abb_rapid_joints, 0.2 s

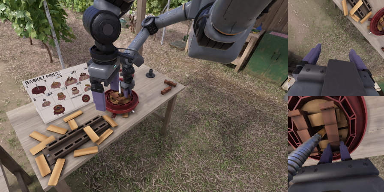R joints 65 14 -115 74 -54 -15 0, 420 -82 891, 0 0 -100, -50 -87 0, 27. L joints 1 123 -4 131 -65 23 135, 324 425 1305, 0 0 -100, 0 -100 0, 94. Torso joints 656. Base. Camera 156 756 1610, 13 -76 -63, -97 -23 8
T_ROB_R: MoveAbsJ [64.8,13.8,-114.7,73.9,-53.8,-15.4,0.4], vmax, fine, tool0;
T_ROB_R: g_MoveTo 27.2;
T_ROB_L: MoveAbsJ [1.3,123.4,-4.2,131.2,-64.9,22.9,134.7], vmax, fine, tool0;
T_ROB_L: g_MoveTo 94.0;
Set_torso [656.1];
Set_base [0.0,0.0,0.0];

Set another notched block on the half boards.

T_ROB_R: MoveAbsJ [64.3,13.5,-114.9,73.0,-53.2,-15.4,-0.1], vmax, fine, tool0;
T_ROB_R: g_MoveTo 0.0;
Set_base [-0.1,-0.1,0.0];
